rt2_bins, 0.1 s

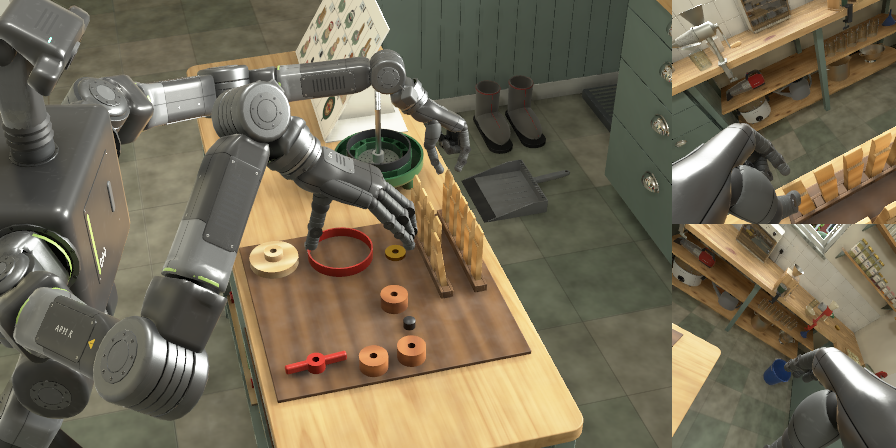R 458 -204 514, 7 -5 -100, 99 9 7, 96, tips 15 -12 123, 21 106 124, 4 106 125, -13 107 122, -28 104 102. L 608 465 148, 7 -30 -95, -98 -21 0, 10, tips 15 -29 124, 16 -64 125, 6 -44 74, -10 -40 66, -21 -39 60. Base. Camera 502 -1255 1357, -5 79 -62, 100 4 -4

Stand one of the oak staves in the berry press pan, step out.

0 128 128 128 128 128 128 0 128 128 128 128 128 128 128 128 128 128 128 128 128 128 128 128 128 121 128 128 128 241 128 126 128 128 129 128 128 128 128 128 128 128 128 128 128 128 128 128
